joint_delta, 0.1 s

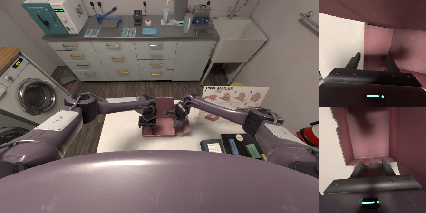R joints 46 30 -81 79 -60 -28 34, 425 -104 77, 1 11 -99, 100 3 1, 54. L joints 57 15 -103 70 -69 -29 149, 403 99 63, -1 20 -98, 3 -98 -20, 72. Torso joints 945. Base. Head 0 60. Camera 122 0 839, 50 0 -87, 0 -100 0

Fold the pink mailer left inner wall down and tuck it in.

R492497493489512500492501 L481532494501577513442488 T499 B500500500
